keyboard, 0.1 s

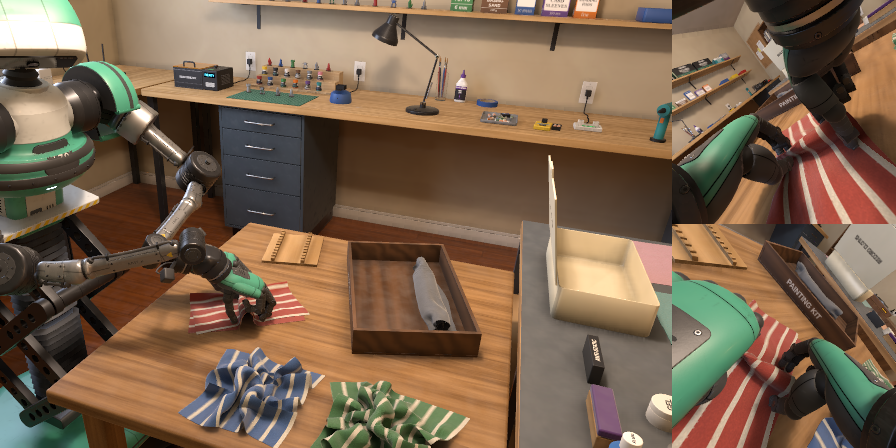R -166 667 950, 0 100 0, 94 -1 33, 45, tips 15 17 124, 24 77 125, 6 77 125, -10 40 66, -21 39 60. L -195 665 1035, 47 88 8, -83 48 -28, 1, tips 16 -40 123, 23 -56 125, 7 -56 124, -10 -43 56, -22 -41 51. Base. Camera 1425, 2 42 91, 100 -4 0

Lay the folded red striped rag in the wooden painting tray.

R> f1 L> x1
